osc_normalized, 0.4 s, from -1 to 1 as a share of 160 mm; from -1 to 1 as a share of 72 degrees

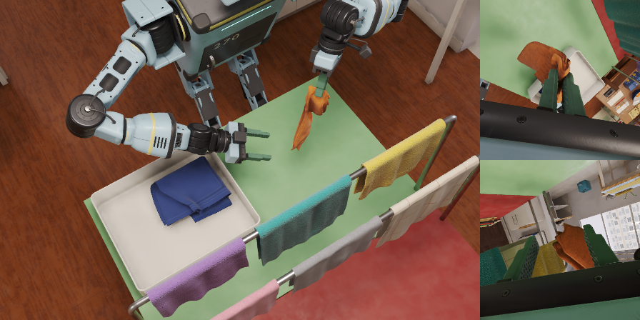R 454 -129 988, 42 83 -37, -87 49 9, 62. L 496 14 1201, 24 -35 -91, 51 -75 42, 8. Base. Camera 1141 -568 2372, -43 22 -87, 52 85 -4

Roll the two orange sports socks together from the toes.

[-0.028, 0.029, 0.004, -0.013, 0.032, 0.012, -0.13, 0.017, -0.008, -0.059, 0.000, 0.001, -0.161, 0.85, 0.000, 0.000, 0.000]
